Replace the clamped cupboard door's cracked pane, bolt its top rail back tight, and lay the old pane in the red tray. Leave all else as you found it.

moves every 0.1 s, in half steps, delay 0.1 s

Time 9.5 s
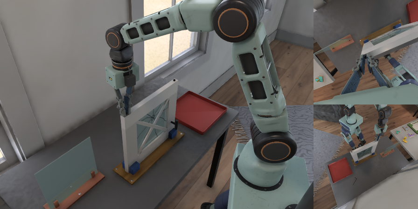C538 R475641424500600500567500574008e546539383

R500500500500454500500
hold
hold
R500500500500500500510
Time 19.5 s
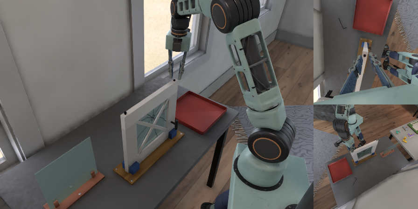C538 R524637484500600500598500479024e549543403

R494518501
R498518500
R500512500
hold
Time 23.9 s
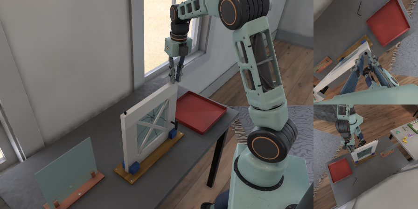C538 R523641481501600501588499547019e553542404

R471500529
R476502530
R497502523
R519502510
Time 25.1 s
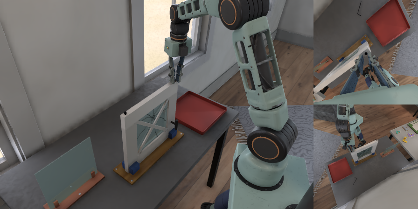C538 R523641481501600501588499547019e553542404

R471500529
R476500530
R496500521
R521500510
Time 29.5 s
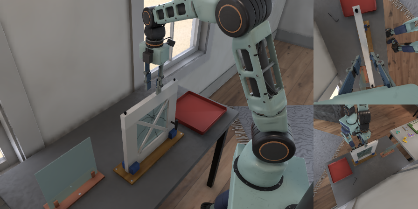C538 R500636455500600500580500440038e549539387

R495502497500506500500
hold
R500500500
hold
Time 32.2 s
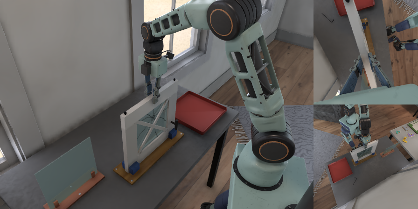C538 R499647454501600501578500437021e545541387

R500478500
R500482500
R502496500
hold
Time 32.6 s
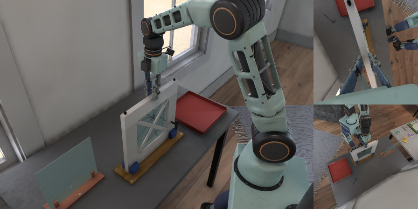C538 R499644454500600501578500437022e546540387

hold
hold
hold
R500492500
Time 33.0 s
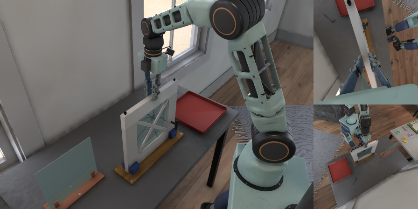C538 R499644454500600501578500437021e546540387

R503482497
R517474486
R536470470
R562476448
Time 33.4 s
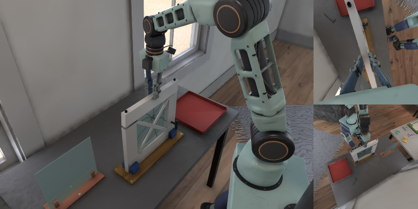C538 R500642454498600502578503438022e551538385

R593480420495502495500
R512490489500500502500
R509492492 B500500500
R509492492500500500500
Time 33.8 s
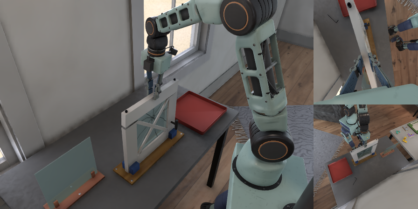C538 R500642454495600505578507438021e552537385

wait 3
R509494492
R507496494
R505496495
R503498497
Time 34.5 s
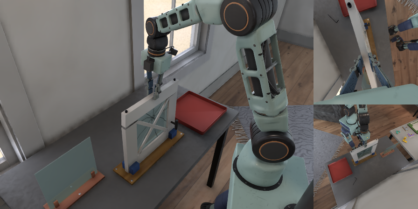C538 R500642454495600505578507438021e552537385

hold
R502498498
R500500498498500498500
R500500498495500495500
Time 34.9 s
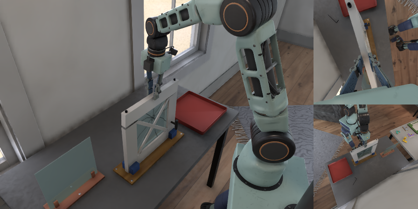C538 R500642454496600505578506438021e551538385

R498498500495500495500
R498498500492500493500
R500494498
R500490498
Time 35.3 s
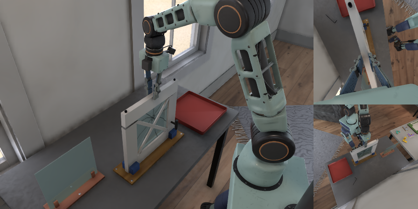C538 R500642454500600501578501438021e547540387

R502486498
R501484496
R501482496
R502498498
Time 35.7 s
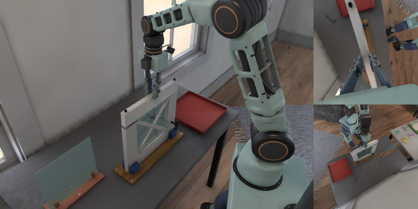C538 R500642454500600501578500438021e548540387

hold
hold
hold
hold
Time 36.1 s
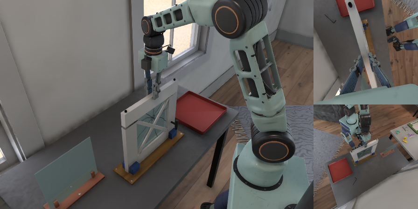C538 R500642454500600501578501438021e547540387

hold
R500500498
R500504498498502498510
hold
R500502500498500500500
hold
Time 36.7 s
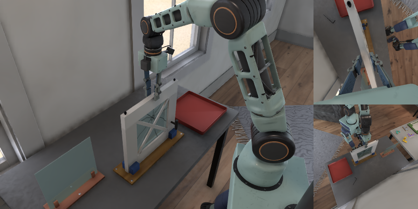C538 R500643454501600500578500437031e547540387

hold
hold
R500510500
R500518500
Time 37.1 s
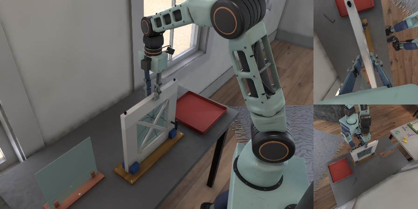C538 R500644454500600500578500437031e546540388

R498522500
R498520500
R500512500
R500504500
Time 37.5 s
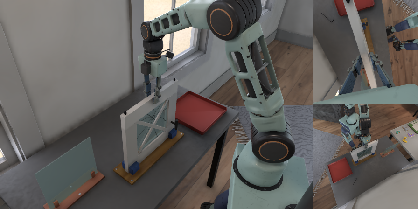C538 R499648454500600500578500437031e545541388

hold
R500500500500500502468
hold
hold
hold
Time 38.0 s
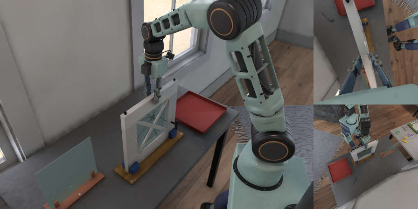C538 R499648454499600500578501437022e545541388

hold
hold
hold
hold
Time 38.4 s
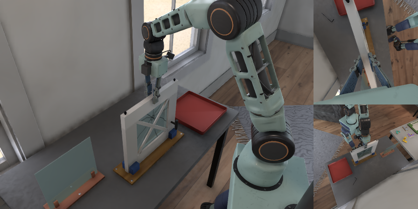C538 R499648454500600500578501437021e545541388

R498496498
R498490498
R500486498
R500480498
R500480500
R500480500
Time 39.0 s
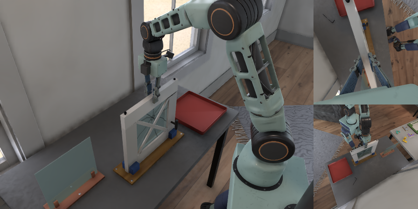C538 R499647454501600501578500437021e546541387

R500480500
hold
hold
R500484500
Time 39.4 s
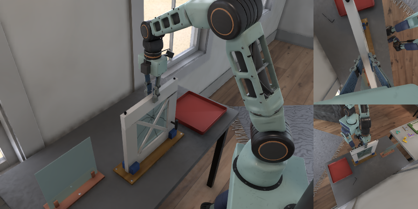C538 R499647454500600500578500438021e546541388

R500490498
R500496498
R500500498500500502512
hold
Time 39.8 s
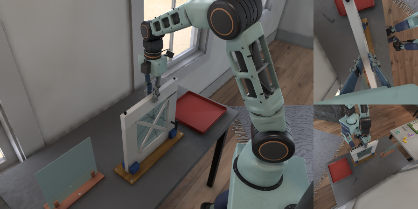C538 R499647454500600500578500438022e545541388

hold
R503506497
hold
hold
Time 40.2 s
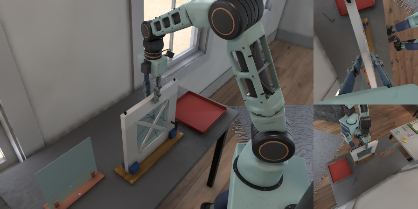C538 R499647454499600501578501438033e546541388

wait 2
R500500500
hold
R500498500
R500490500
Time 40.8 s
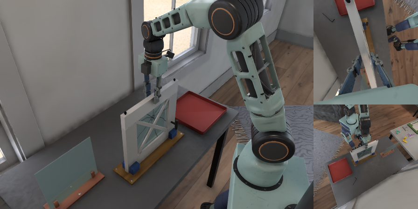C538 R499647454500600501578501438033e546541388

R500478500
R500462498
R494452491
R472460467
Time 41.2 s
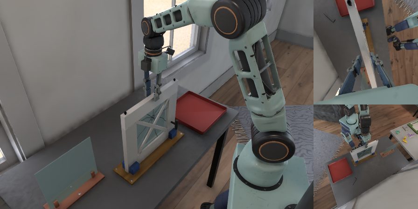C538 R499641454500600501578501438033e549539386

R452478441498500498496
R439492427
R437500426500500500494
R441504427
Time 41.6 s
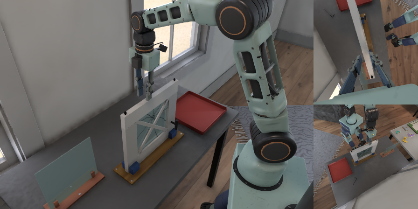C538 R489636441500600500578500438028e548539381

R444502428
R450502439
R461502453
R474500467
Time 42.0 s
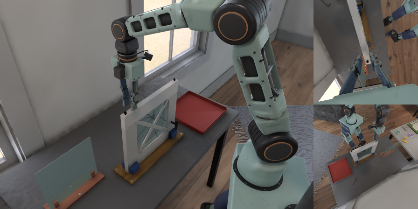C538 R477637426500600501578500438027e545540377

R486500481498498500500
R494500491
hold
hold
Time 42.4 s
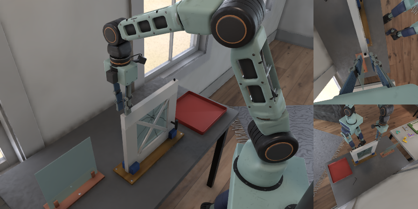C538 R474637422500600500579500438027e544540376

R500500502500500500489
R500508500
R500516500
R500518500
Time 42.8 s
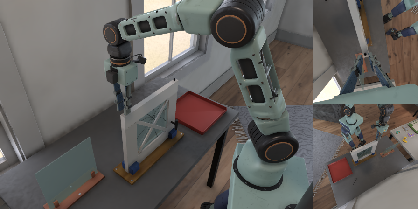C538 R474638422500600500579500438016e544540377

R500518500
hold
hold
hold
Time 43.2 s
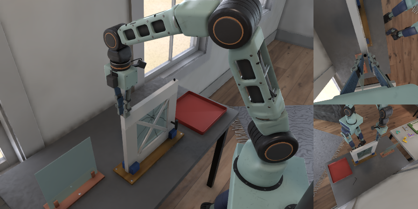C538 R474641422500600500579500438016e543541377

R500500500500500500484
hold
hold
hold
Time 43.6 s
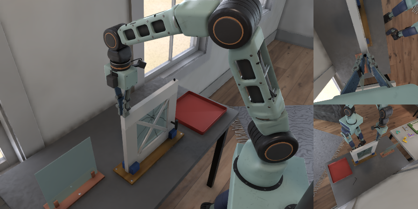C538 R474641422500600500579500438009e543541377

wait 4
R500498500
R500496500
R500492500
R500490500
R500500500
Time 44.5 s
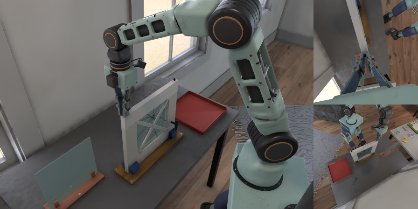C538 R474641422500600500579499438009e543541377

hold
hold
hold
hold
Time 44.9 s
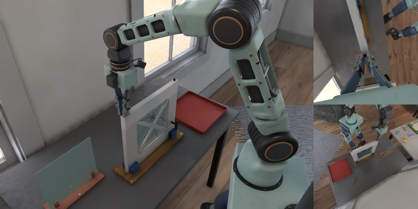C538 R474641422500600500579500438009e543541377

hold
R500500500500496500500
R502498500500490500500
R502496500500480500500
R502498500500472500500
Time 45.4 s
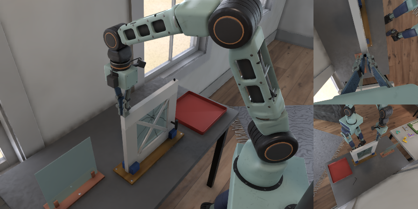C538 R475640422500600500583500445009e543540377

R502498500500466500500
R502500498500464500500
R502500500500464500500
R502500500500464500500
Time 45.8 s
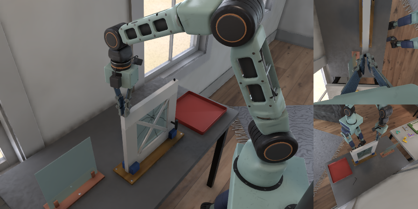C538 R475640422500600500595500469008e544540378

R502500500500464500500
R502500500500464500500
R502500500500466500500
R502500500500468500500
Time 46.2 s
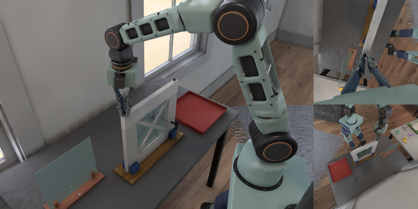C538 R475640422500600500600500496008e546539379

R502500500500478500500
R500500500500488500500
R500500500500494500500
hold
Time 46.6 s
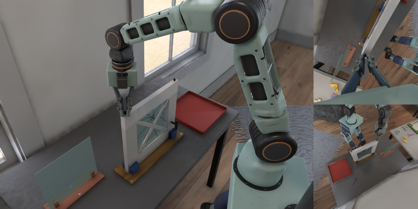C538 R476640422500600500600500508008e546539380

hold
R500502500
R500504500500500500515
hold
hold
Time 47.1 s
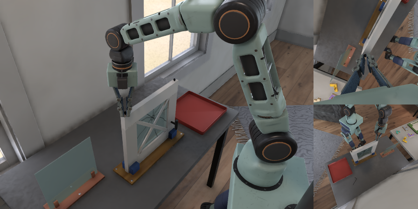C538 R476641422500600500600500508016e546539380

hold
R500498500
R500490500
R503480503
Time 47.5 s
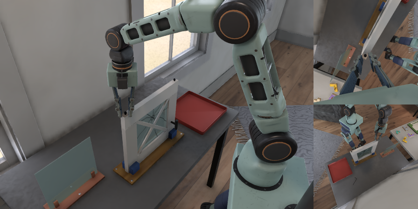C538 R476640422500600500600500508024e546539380

R517478521500508500500
R532480542500516500500
R548490563500522500500
R562498577500528500500
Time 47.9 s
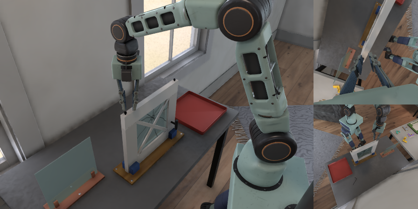C538 R482636431500600500600500498024e549538381

R567502584500530500500
R568502586500530500500
R566502586500530500500
R565502584500530500500
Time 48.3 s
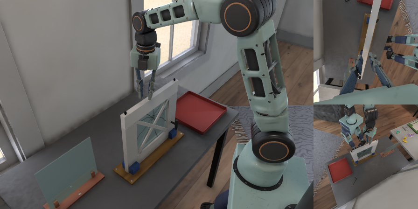C538 R497637449499600499597500475024e551538387

R565502584502530500500
R566502586502530500503
R566502586500530500500
R565502582500530498500
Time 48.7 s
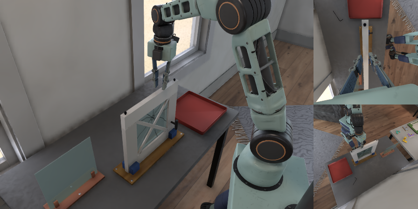C538 R511637468499600499588500453027e550540394

R556500570502526498500
R548500559502522500500
R533500540500514500500
R520500526502508500500
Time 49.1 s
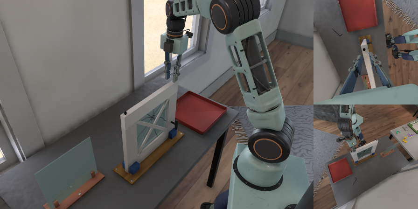C538 R521637481500600499579500439027e548543402

R508502510502504500500
R502500502
hold
hold
R498508500500500500489
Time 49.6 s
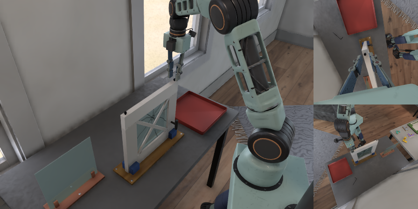C538 R522637483500600500578500438027e548543402

R500516500
R500518500
R500516500
R500510500
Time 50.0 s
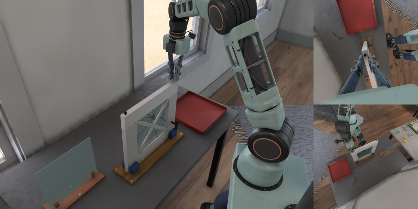C538 R522640483500600500578500438016e547544403

hold
hold
R500500500500500500484
hold
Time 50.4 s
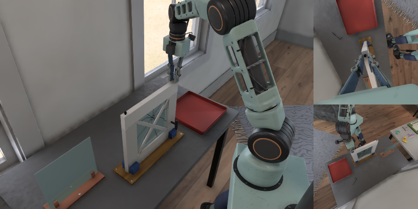C538 R522641483500600500578500438013e547544403

hold
hold
hold
hold
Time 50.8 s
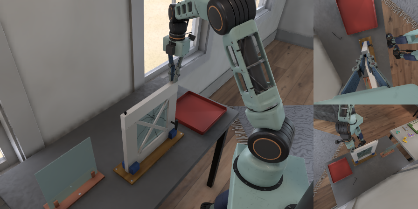C538 R522641483500600500578500438008e547544403

hold
hold
R500498500
R500496500
R500496500
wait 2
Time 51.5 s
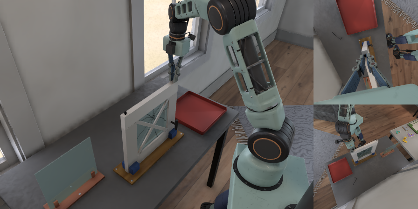C538 R522641483500600500578500438008e547544403

R500492500
R500484500
R500468500
R500454500
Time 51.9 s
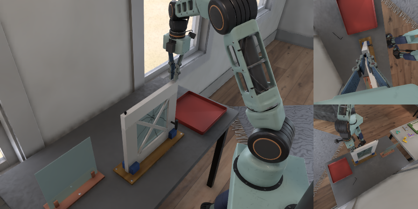C538 R522637483500600500578500438008e548543402

R500444500
R502440500
R505440495498500500500
R515444486493500506500
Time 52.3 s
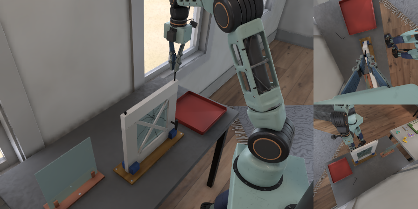C538 R523624482499600499578500438008e551541400

R542464468484500512500
R567488451476500520500
R578504442470500523500
R576516443470500523500
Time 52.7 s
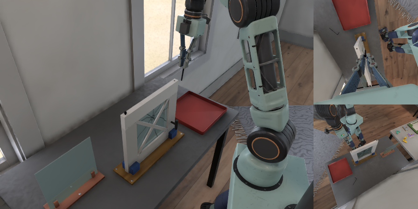C538 R535620473486598484578501438008e561538399

R561542452472498520500
R549568461472498520500
R530590477477500517500
R512602491484500512500
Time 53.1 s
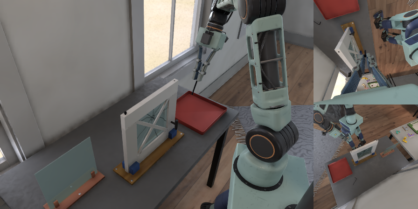C538 R546633464471589465578501438008e564540407

R505606495486500509500e469542566
R503606497488500509500
R502608500488500511500
R502606498488500511500
